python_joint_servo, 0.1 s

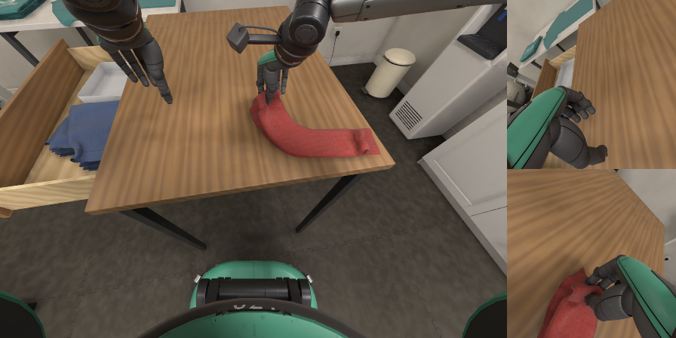R joints 128 32 -115 104 80 -55 60, 559 -37 889, -8 -2 -100, 95 30 -8, 0, tips 15 47 121, 25 57 125, 3 57 125, -13 53 121, -27 54 109. L joints 133 53 -106 124 72 -92 98, 503 185 963, 1 0 -100, -87 -50 -1, 52, tips 15 -13 124, 21 -80 125, 4 -80 125, -12 -81 122, -28 -83 109. Torso joints 163. Base. Head 0 46. Camera 176 0 1187, 51 0 -86, 0 -100 0
right.servo_j([2.236, 0.565, -2.009, 1.818, 1.391, -0.959, 1.045])
right.gripper.move(0.000)
right.move_thumb(0.015, 0.047, 0.121)
right.move_index(0.025, 0.057, 0.125)
right.move_middle(0.003, 0.057, 0.125)
right.move_ring(-0.013, 0.053, 0.121)
right.move_little(-0.027, 0.054, 0.109)
left.servo_j([2.327, 0.930, -1.854, 2.158, 1.258, -1.604, 1.702])
left.gripper.move(0.052)
left.move_thumb(0.015, -0.013, 0.124)
left.move_index(0.021, -0.080, 0.125)
left.move_middle(0.004, -0.080, 0.125)
left.move_ring(-0.012, -0.081, 0.122)
left.move_little(-0.028, -0.083, 0.109)
torso.move(0.163)
base.move(0.000, 0.000, 0.000)
head.move(0.001, 0.801)

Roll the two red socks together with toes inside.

right.servo_j([2.221, 0.563, -2.038, 1.858, 1.244, -0.942, 1.213])
right.move_thumb(0.021, 0.078, 0.102)
right.move_index(0.020, 0.036, 0.115)
right.move_middle(0.005, 0.045, 0.120)
right.move_ring(-0.013, 0.052, 0.121)
right.move_little(-0.027, 0.053, 0.109)
left.servo_j([2.326, 0.929, -1.855, 2.157, 1.257, -1.603, 1.702])
head.move(0.001, 0.799)
